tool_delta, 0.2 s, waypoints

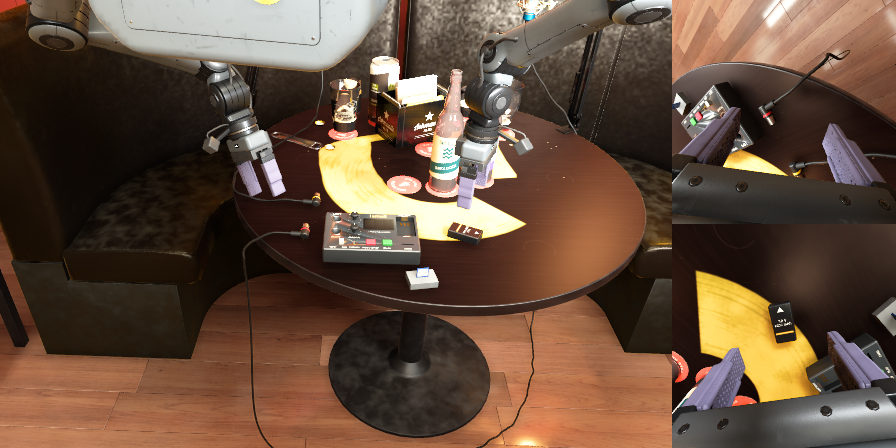R 292 629 1036, 0 100 0, -48 0 -88, 94. L -144 647 1065, 33 90 -28, -57 43 70, 94. Camera 1510, 1 57 82, 100 -1 0

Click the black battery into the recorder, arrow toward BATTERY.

R500500500500500500500 L471486512493506522500
